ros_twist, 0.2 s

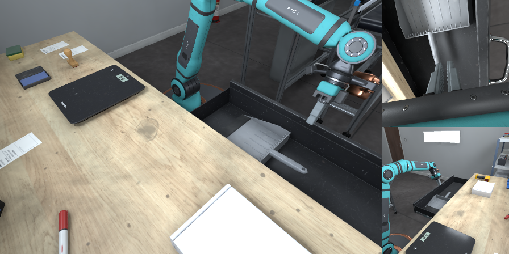R 151 733 908, 45 0 -89, -89 0 -45, 9. Camera 755 871 1407, -45 -54 -71, -74 67 -5

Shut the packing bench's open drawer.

twist: {linear: {x: -0.218, y: 0.060, z: 0.004}, angular: {x: 0.00, y: -0.67, z: 0.04}}
gripper: {position: 0.010}
